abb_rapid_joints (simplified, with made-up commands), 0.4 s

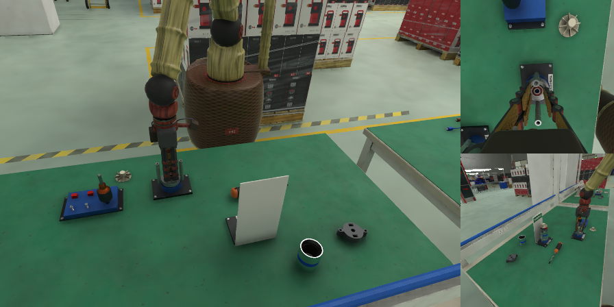R joints 30 22 33 92 0 32 57, 511 -275 71, 0 0 -100, -100 -5 0, 28. Torso joints 244. Base. Camera 1233 -266 677, -77 20 -60, 22 98 4
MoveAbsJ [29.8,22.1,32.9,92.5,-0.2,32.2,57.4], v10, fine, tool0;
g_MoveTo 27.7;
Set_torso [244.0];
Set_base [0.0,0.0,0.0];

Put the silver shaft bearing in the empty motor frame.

MoveAbsJ [29.9,21.9,33.0,92.7,0.1,31.8,57.0], v10, fine, tool0;
g_MoveTo 39.9;
Set_base [-0.1,0.0,0.0];
